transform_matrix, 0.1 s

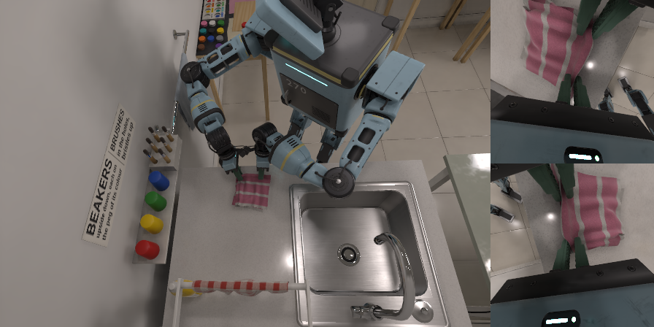R 469 -50 935, 9 44 -89, 68 63 38, 11. L 412 16 938, 37 15 -92, -67 -64 -37, 8. Base. Camera 726 361 1975, -27 -37 -89, -66 75 -11
right matrix: -0.732 0.676 0.092 0.469 0.639 0.633 0.437 -0.050 0.237 0.378 -0.895 0.935; gripper: 0.011
left matrix: 0.643 -0.671 0.368 0.412 -0.753 -0.641 0.147 0.016 0.138 -0.372 -0.918 0.938; gripper: 0.008
base: 0.000 0.000 0.000

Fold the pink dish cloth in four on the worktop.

right matrix: -0.732 0.675 0.092 0.469 0.639 0.633 0.437 -0.050 0.237 0.379 -0.895 0.936; gripper: 0.020
left matrix: 0.643 -0.671 0.369 0.413 -0.753 -0.641 0.147 0.016 0.138 -0.373 -0.918 0.939; gripper: 0.020
